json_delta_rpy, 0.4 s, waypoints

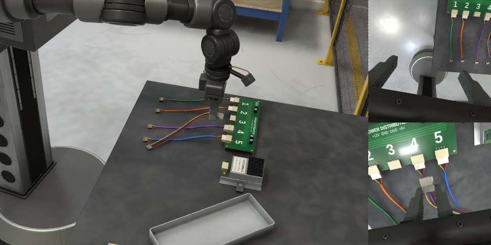R 646 -117 893, 3 0 -100, 15 -99 1, 20. L 547 115 1127, 0 0 -100, 0 -100 0, 110. Camera 881 -1167 1676, -23 76 -61, 94 34 7

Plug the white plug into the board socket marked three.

{"right": {"position": {"x": -5.9, "y": 57.1, "z": -31.9}, "rotation": {"roll": 0.2, "pitch": -0.1, "yaw": 0.0}, "grip": 0.00}, "left": {"position": {"x": 0.1, "y": -0.2, "z": -0.2}}}
